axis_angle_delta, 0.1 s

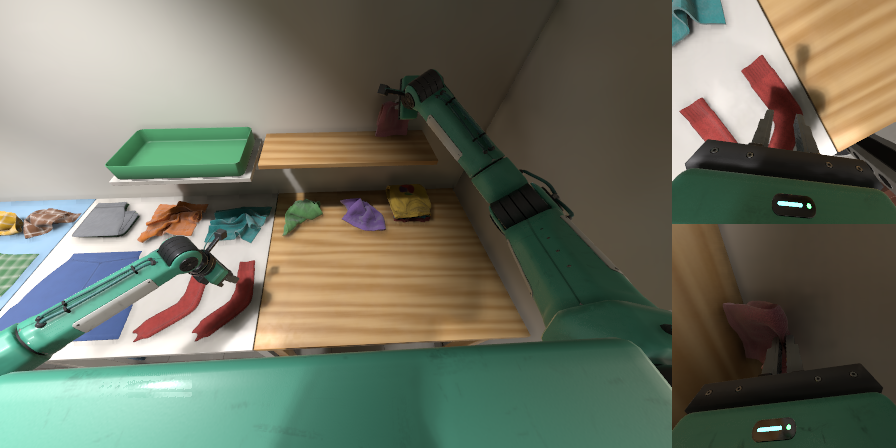R 913 -257 445, 85 0 -53, 53 0 85, 8. L 462 318 123, 18 -17 -97, -65 -76 1, 31. Base. Head -3 52. Camera 131 -3 792, 62 -3 -79, -5 -100 0

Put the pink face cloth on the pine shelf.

right position: 0.0 0.0 -1.2; rotation: 0.24 -0.96 -0.12 0.1; gripper: 0.5
left position: 0.0 0.0 0.0
base: 0.0 0.0 0.0
